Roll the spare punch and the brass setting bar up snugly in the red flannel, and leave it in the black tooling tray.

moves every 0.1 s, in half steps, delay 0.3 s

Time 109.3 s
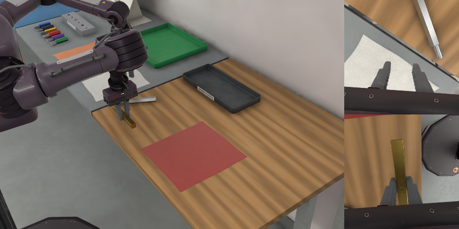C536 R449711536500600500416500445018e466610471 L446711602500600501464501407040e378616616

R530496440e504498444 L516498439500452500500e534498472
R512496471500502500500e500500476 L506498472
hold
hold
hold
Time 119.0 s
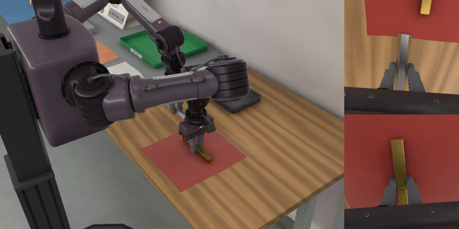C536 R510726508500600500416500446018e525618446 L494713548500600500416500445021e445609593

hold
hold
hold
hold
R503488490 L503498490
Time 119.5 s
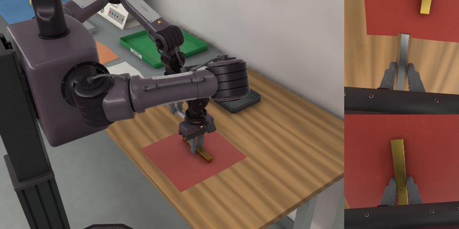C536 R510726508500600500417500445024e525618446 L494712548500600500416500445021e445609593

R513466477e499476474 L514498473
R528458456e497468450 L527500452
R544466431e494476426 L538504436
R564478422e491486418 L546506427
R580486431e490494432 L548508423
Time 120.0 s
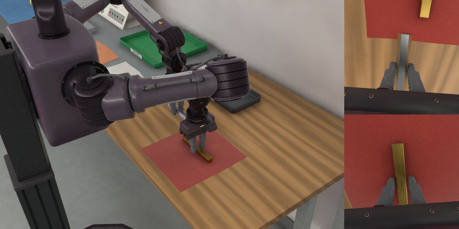C536 R512721505500600500417500445026e524614440 L496713545500600500416500445021e449610589

R587492445e491498454 L548508423
R591494453 L546510425
R594494457e495512474 L546508425
R594494457e497514482 L546508423
R570496466 L535516442
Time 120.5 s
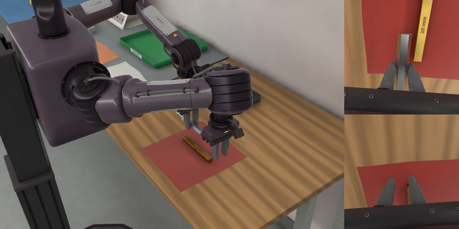C536 R533717487499600501417500445026e522611422 L510716524500600500416500445021e463614570

R531496484 L514532473
L500538498
L494528506
L496514504
hold
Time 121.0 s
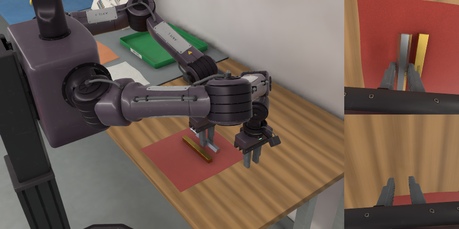C536 R551716479499600500417500445026e521613419 L519723510500600500416500445021e468622556

hold
R498498500
hold
hold
hold
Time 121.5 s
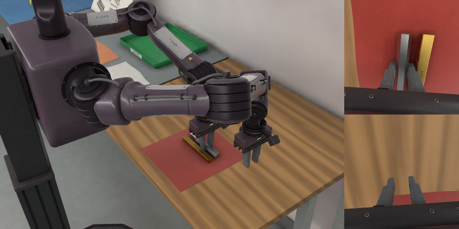C536 R551716479500600500417500445026e521613419 L519726510500600500416500445021e469623555

R496498502 L496496502
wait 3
L496498500500500500514
L496498500500500500504
hold
hold
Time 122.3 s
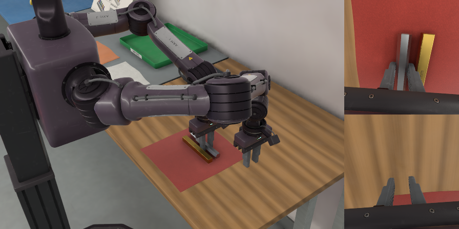C536 R551716479500600500417500445026e521613420 L519726511500600500416500445021e468623556

L496488502
L492466506
R493500518 L490458531e492470527
R483506549 L484466569e481470555
R478512573 L488484599e476476564
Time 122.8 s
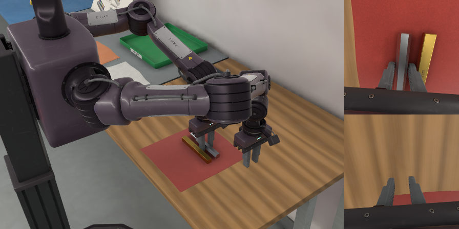C536 R551716479500600500417500445026e521613420 L518722511500600500416500445025e468621557

R477516579 L500498608e477492555
R477514579 L513506593e484502537
R476514575 L518518571
R483518555 L516524541
R491524525 L507526518
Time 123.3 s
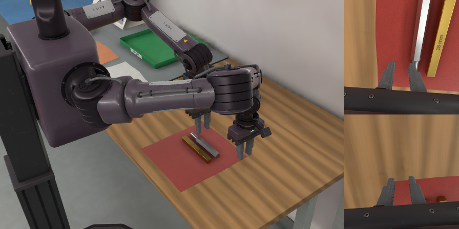C536 R546719495500600500417500445026e525615435 L517719533500600500416500445025e462616572

R494524504 L500524504
R498518498 L498518500
R498510500 L498510498
hold
R498502500
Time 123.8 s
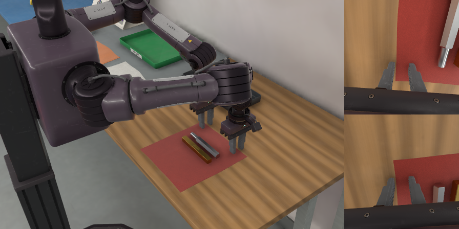C536 R544725505500600500417500445026e525620442 L520725541500600500416500445025e462620572

hold
hold
R494502496500500498474 L492504496500500500475
R488502495 L488504495
R486502493 L486504493
R485502491 L486504493
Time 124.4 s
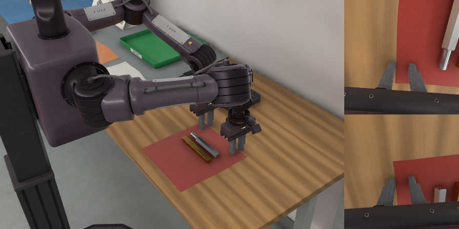C536 R544726505500600500417500445025e525620442 L520726540500600500416500445025e463620572

hold
hold
hold
hold
hold
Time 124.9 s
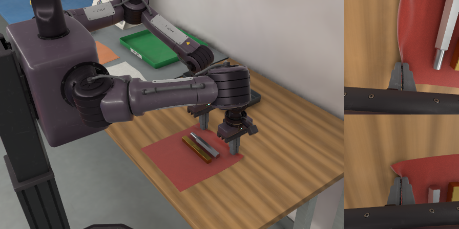C536 R541726503500600500417500445002e525620441 L518726539500600500416500445002e462620573

R494488496502500498500 L492490496502500496500
R488474493504500494500 L486474493506500492500
R475456485509500485500 L475458487509500485500
R463448478513500479500 L463448480513500481500e487458513
R448454467515500477500e486478427 L446454469515500477500e488462509
R438466460515500477500e482486427 L436466460515500477500e496472498
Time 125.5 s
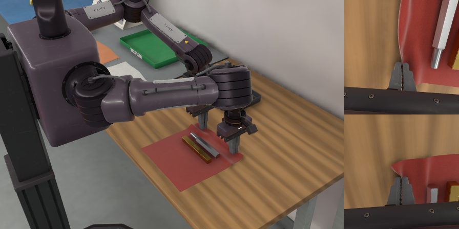C536 R540723502504600502417504445002e525617434 L517723538505600503416505445002e460616576

R438490462517500475500e482504435 L438488460517500475500e509488481
R442512465517500475500e485522445 L444510465517500475500e522504461
R444528467515500477500e485546449 L446528467515500477500e529516448
R450532469513500481500e485550451 L448534469513500481500
R467520480507500488500e488532471 L467520480507500490500
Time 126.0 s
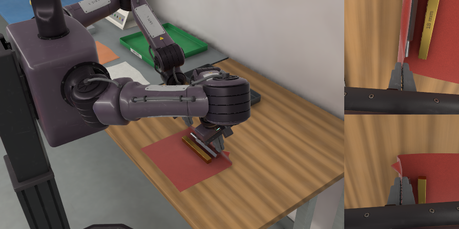C536 R525715493526595517421531448002e520616414 L502714528526595517421531448002e460610573

L488504495502500496500
L496500502
hold
hold
hold
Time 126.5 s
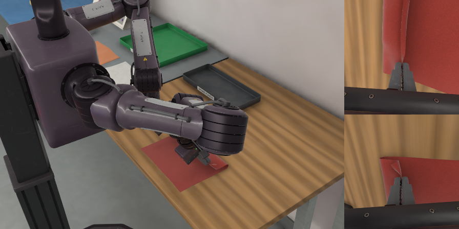C536 R517720487537590524425544451002e518623408 L494720523537590524425544451002e465613565

R498498498
R500498498 L498500498
hold
hold
hold
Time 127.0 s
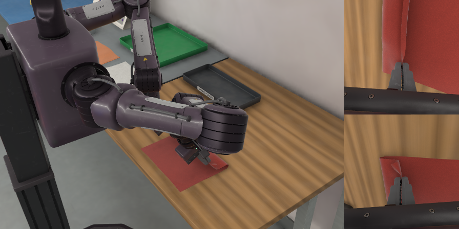C536 R517720487537590524425544451002e518623407 L494720523537590524425544451002e465613565

hold
R496498500500500500524 L496498500500500500524
hold
hold
hold
hold
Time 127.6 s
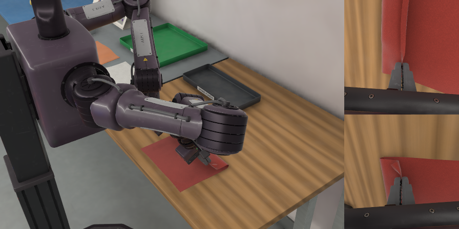C536 R517720487536590524425544451002e518623407 L494720523537590524425544451002e465613565

hold
hold
hold
R488506495496500506500 L488506493496500506500
R469516482489500517500 L469516482489500517500
R456520474483500525500 L456520474483500525500
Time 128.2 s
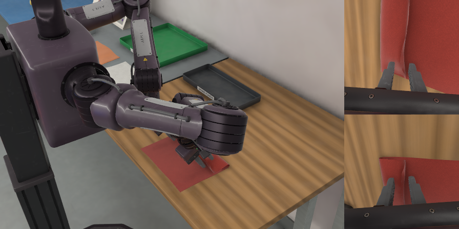C536 R517720487536590524425544451026e518623407 L494720523537590524425544451026e465613565

R452516473480500529500 L454516473482500529500
R452502473480500529500 L454504473480500531500
R454482473480500529500 L454484473480500531500
R444478463482500527500e502484508 L442478465483500525500
R423490450487500519500e495492490 L423490452489500517500
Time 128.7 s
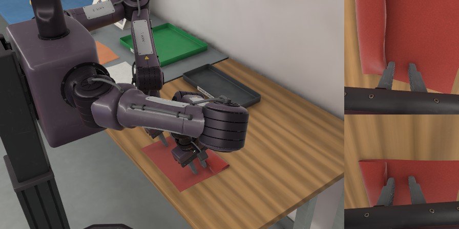C536 R508724481518598512418521446026e519622411 L485724517518598512418522447026e463617571

R429508456493500510500 L429508456493500510500
R463522478 L463522478
R492524496 L492526496
R500520502 L500522504
R500512502 L500512502e502504496
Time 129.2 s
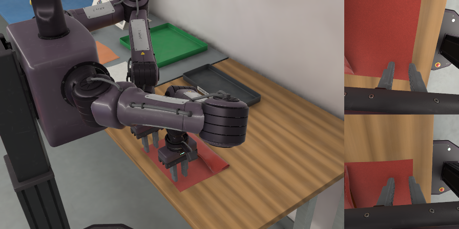C536 R492723471501600500416501445026e519622410 L469723506501600500416501445026e463621572

L498504500500500500500e502496496
R498502500
hold
hold
R502502504500500500490 L502504504500500500474
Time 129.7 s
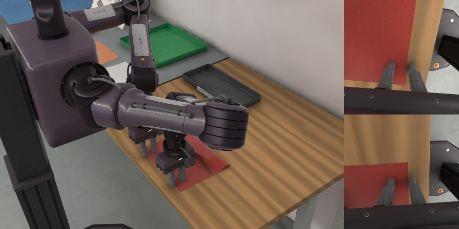C536 R493726471501600500416500445026e519623411 L469726506501600500416501445026e463622571

R506502508500500500490 L506504508
R511502509500500500490 L511504509
R510502507 L509504510
R504502504500500500492 L502504506
R500502502500500500492
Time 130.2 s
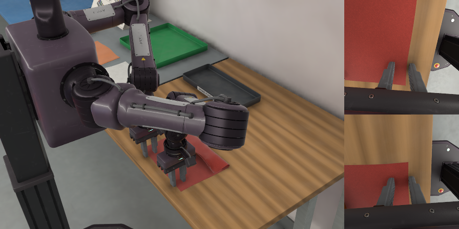C536 R494726472500600500417500445015e520623412 L471726508501600501416501445010e463622571

hold
R498502500500500500495
hold
hold
R502482502 L502484504
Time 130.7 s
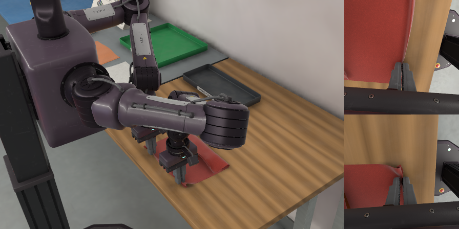C536 R495726473500600500417500445002e520623412 L472726508500600500416501445002e463622572

R508458506 L509460510
R525428519498500502500 L525430521498500502500
R542410530496500504500e498450508 L542410530498500504500
R563416544494500506500e505442526 L561416545496500506500
R577436554492500508500e511442547 L577438554495500510500
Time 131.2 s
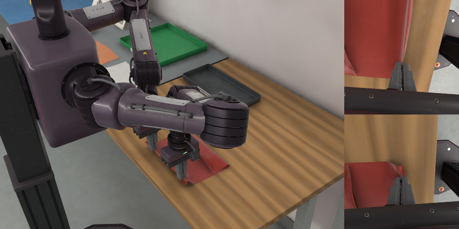C536 R499715475499600500417499445002e519619411 L476715511499600499416499445002e461617575

R590466561493500510500e516462569 L590466561493500510500
R596492563495500510500e517480579 L594492563493500510500
R594518561494500508500 L594518561494500508500
R589536557494500506500 L587538557496500506500e526522466
R579560552496500504500 L579560554496500506500e532534458
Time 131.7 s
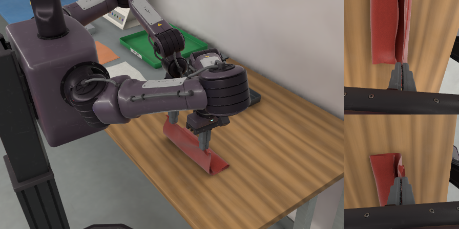C536 R523704491490599494417488445002e522607425 L499704526490599493417488446002e456609580

R569574546498500502500 L567574546496500504500
R548570531498500500500 L546568533
R527552518 L525550519
R508526506 L508528508
hold
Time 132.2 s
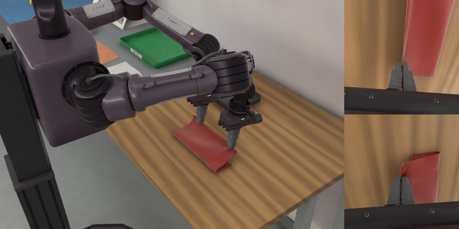C536 R541719502485598490418482446002e524616448 L517720538485598490418482446002e463618570

R498500498
R498500500
hold
hold
hold
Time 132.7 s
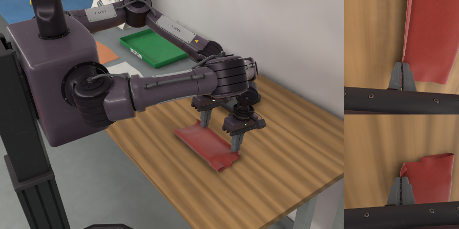C536 R542723503486599490418483446002e524618450 L519723539486599491418483446002e464621568

R498500502 L494500502
hold
hold
L498498502
R498498498
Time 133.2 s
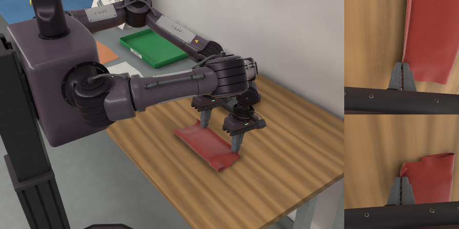C536 R542723504486599490418483446002e524618450 L518723539486599491418483446002e464621568

R498498498500500500538 L496498500500500500540
R498498500 L498498502500500500540
R500498502 L500498504500500500540
R504496504502500498500 L502498504502500498540
R506486506504500494500 L504488506504500494540
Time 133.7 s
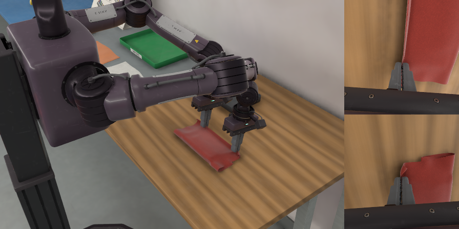C536 R542723503486599491418483446002e524618450 L519723539486599491418483446002e464621568

R506470508505500490500 L506470506506500492540
R511458483507500488500 L500458494507500488527
R521454443509500487500 L488458473509500485500
R519456413509500487500 L481468451509500487500
R512460399505500490500 L480480431507500490500
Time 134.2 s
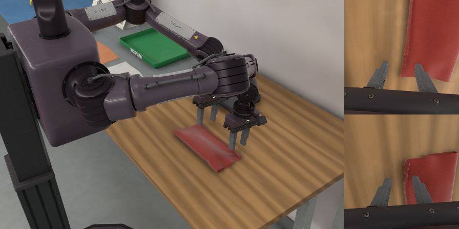C536 R545718503492600495417491445040e525615445 L520718540492600495417490445062e463617571

R500464398504500494500 L482492423505500490500e512492469
R486470399 L481496421505500490500
R476472399 L479498421506500492500
R472472399 L479500421506500492500
R477480421 L484500439504500494500
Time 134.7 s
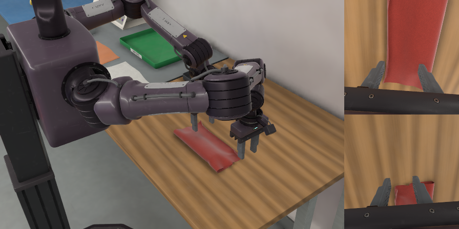C536 R547708477500600501416500445040e519610414 L516713522503600502417504445062e464613566

R488490465 L490498473
R496496496
hold
hold
hold
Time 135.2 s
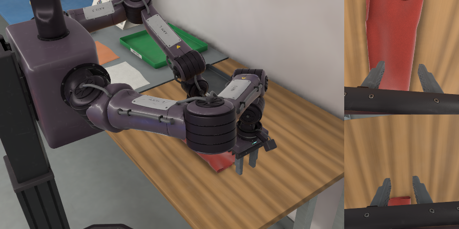C536 R543704461500600500417500445040e511612399 L513713509507600505417509445062e467614559

L496498496
R498498496 L498496496
R498498496 L498496498
hold
hold
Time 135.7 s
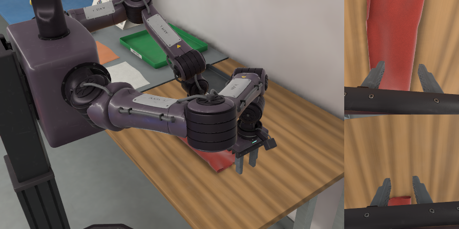C536 R543704461500600500417500445040e511612398 L513713509507600505417508445062e467614559

L498522502
L498542502
L498548502
L498540502
L496530500
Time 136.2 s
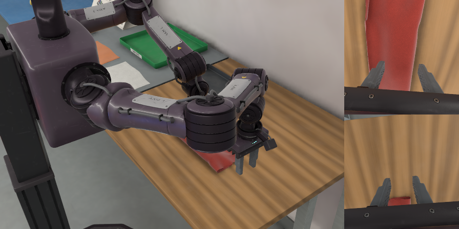C536 R543704460500600500417500445040e511612398 L514718509507600505417508445062e467617558

L496520500
L498508500500500498500
hold
L498500502
hold
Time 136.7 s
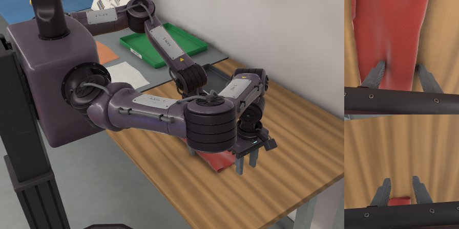C536 R543704460500600500417500445040e511612398 L514725509507600505417509445062e468621557

L496500502500500500460
L496500502500500500460
L498500500500500500460
hold
L498498500502500498460
L496498500500500500490
L496496500500500500490
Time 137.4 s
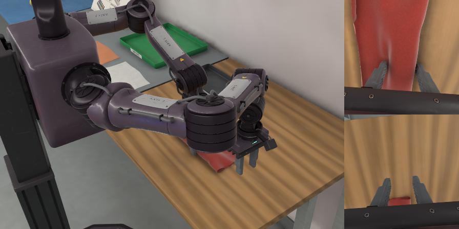C536 R543704460500600500416500445040e511612398 L514725509507600505417509445043e468622557

L496480500500500500490e500486498
L496460502e498472500
L499438514
L498420528
L497426550
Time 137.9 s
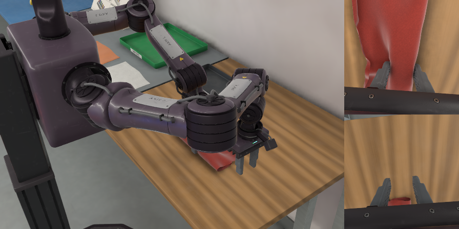C536 R544704460500600500417500445040e511612398 L514722509507600505417509445042e468618558

L496448570
L495472586502500498500
L495486594e469484556
L496496596502500498500e469488552
L496496596e467492550
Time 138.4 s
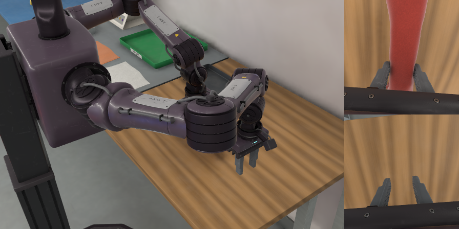C536 R543704460500600500417500445040e511612398 L513708527508600506417510445042e461609571

L495496594502500498500e467492546
L495494594e464492544
L498492596502500498500e464496542
R496498500 L496494596e464496538
L496496596502498498500e466498534
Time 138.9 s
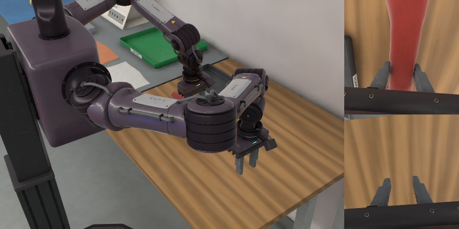C536 R543704460500600500417500445040e511612398 L513708551509599506417511445042e451607585

L496494596e468500530
L496494596502500498500e471500526
L495492588e475500521
L495494554502500498500e487500511
L497494518e498498500
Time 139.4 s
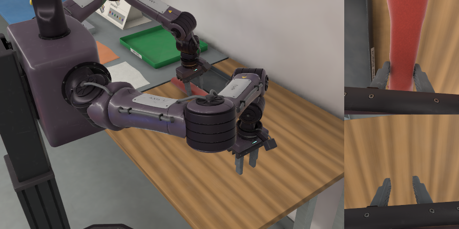C536 R543704460500600500417500445040e511612398 L512708577511599507417513445042e441606595

hold
hold
L496496498500500500490
L494504500498500500468
hold
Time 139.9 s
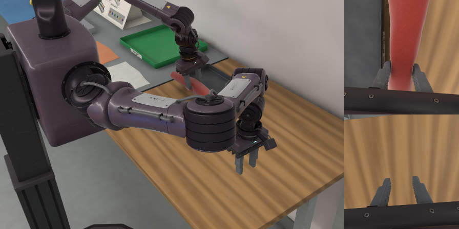C536 R543704460500600500417500445040e511612398 L512707584512599508418514445032e439606597

L498504500500500500500
L498500500
hold
L496498500
L498504500500500500540
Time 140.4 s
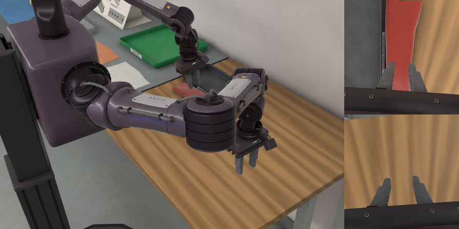C536 R543704461500600500417500445040e511612398 L512708584512599508417514445011e439606597

L502520504498500502540
L506534506496500504540
L508538506496500506540
L506532504496500506540
L500518502498500502540
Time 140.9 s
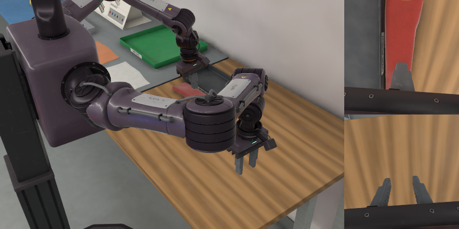C536 R543704460500600500417500445040e511612398 L513712585510599506417512445000e441609596

L496504500500500500540
L496498500500500500540
L498498500500500498540
L498498500500500498540
L496498502500500500531
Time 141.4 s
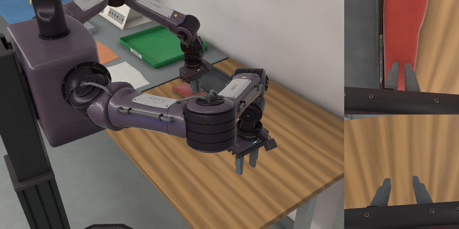C536 R543704460500600500417500445040e511612398 L514717585507600505417509445025e444612594

hold
hold
hold
hold
L498500500
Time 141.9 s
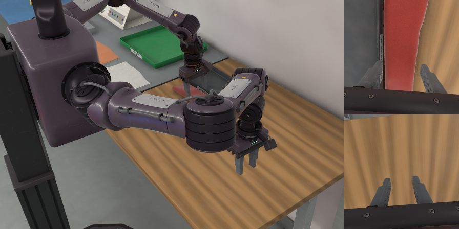C536 R543704460500600500417500445040e511612398 L514717586507600505417509445070e444612595

L498500502
L498500504
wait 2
L492512496
L488526495e502528504
L490530497e502532504
L494528498
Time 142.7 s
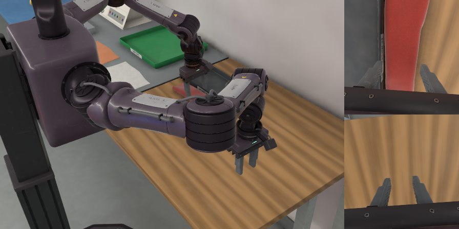C536 R543704460500600500417500445040e511612398 L514718586507600505417509445070e444613595

L494524498
L492526498
hold
L496502500
hold
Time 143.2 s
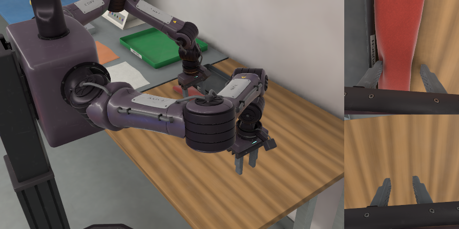C536 R543704460500600500417500445040e511612398 L513725585508600505417509445070e444618595

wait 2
L498500500500500500460
L498500500500500500460
L496500500500500500460
L496500500500500500460
L496500498498500500460
